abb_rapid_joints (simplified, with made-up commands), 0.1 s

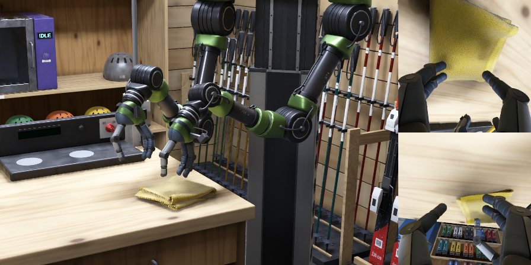R joints 15 12 123 -2 -86 -154, 573 -323 1002, 27 19 -94, -80 59 -11, 66, tips 0 -42 145, 12 41 146, -12 41 146. L joints -43 28 90 -16 -66 -158, 575 -203 964, 20 -15 -97, 90 -35 24, 66, tips 0 42 145, 12 -42 147, -12 -41 147. Torso joints 608. Camera 2268 363 1561, -93 -27 -26, -28 96 0
T_ROB_R: MoveAbsJ [15.3,12.4,122.5,-1.9,-85.6,-153.7], v10, fine, tool0;
T_ROB_R: g_MoveTo 66.0;
T_ROB_R: Set_thumb [0.0,-42.4,145.1];
T_ROB_R: Set_index [11.5,40.7,146.2];
T_ROB_R: Set_middle [-11.5,40.8,146.4];
T_ROB_L: MoveAbsJ [-43.5,28.0,90.2,-16.2,-66.3,-157.7], v10, fine, tool0;
T_ROB_L: g_MoveTo 66.1;
T_ROB_L: Set_thumb [0.0,42.0,145.4];
T_ROB_L: Set_index [11.5,-41.5,147.1];
T_ROB_L: Set_middle [-11.5,-40.8,146.8];
Set_torso [608.0];

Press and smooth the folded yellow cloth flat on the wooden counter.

T_ROB_R: MoveAbsJ [20.4,25.9,101.7,17.0,-96.6,-157.0], v1000, fine, tool0;
T_ROB_R: g_MoveTo 66.6;
T_ROB_R: Set_thumb [0.0,-42.6,145.1];
T_ROB_R: Set_index [11.5,41.0,146.2];
T_ROB_R: Set_middle [-11.5,41.3,146.3];
T_ROB_L: MoveAbsJ [-42.0,28.1,89.4,-11.2,-62.1,-156.2], v200, fine, tool0;
T_ROB_L: g_MoveTo 66.5;
T_ROB_L: Set_thumb [0.0,42.3,145.4];
T_ROB_L: Set_index [11.5,-41.0,147.0];
T_ROB_L: Set_middle [-11.5,-40.6,146.7];
